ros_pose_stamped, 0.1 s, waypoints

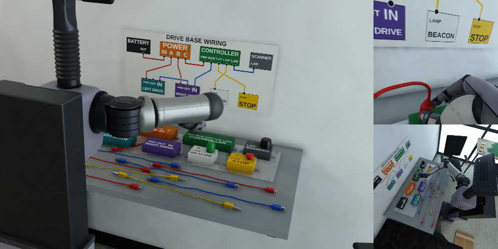R 667 -182 69, 55 43 -71, 70 -70 12, 1, tips 16 31 103, 13 52 106, 6 38 53, -8 36 46. Base. Camera -858 -626 735, 88 27 -38, 32 -95 5
pose: {position: {x: 0.6667, y: -0.1817, z: 0.0686}, orientation: {x: -0.846, y: -0.374, z: -0.368, w: 0.092}}
gripper: {position: 0.0010}
thumb: {thumb_x: 0.0158, thumb_y: 0.0315, thumb_z: 0.1033}
index: {index_x: 0.0132, index_y: 0.0524, index_z: 0.1055}
middle: {middle_x: 0.0055, middle_y: 0.0378, middle_z: 0.0526}
ring: {ring_x: -0.0084, ring_y: 0.0364, ring_z: 0.0464}
base: {forward: 0.0000, left: 0.0000, turn_left: 0.000}

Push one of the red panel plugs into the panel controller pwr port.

pose: {position: {x: 0.6660, y: -0.1803, z: 0.0545}, orientation: {x: -0.852, y: -0.376, z: -0.353, w: 0.088}}
gripper: {position: 0.0000}
thumb: {thumb_x: 0.0141, thumb_y: 0.0524, thumb_z: 0.0943}
index: {index_x: 0.0179, index_y: 0.0269, index_z: 0.0933}
ring: {ring_x: -0.0084, ring_y: 0.0349, ring_z: 0.0477}
base: {forward: -0.0002, left: -0.0001, turn_left: 0.000}
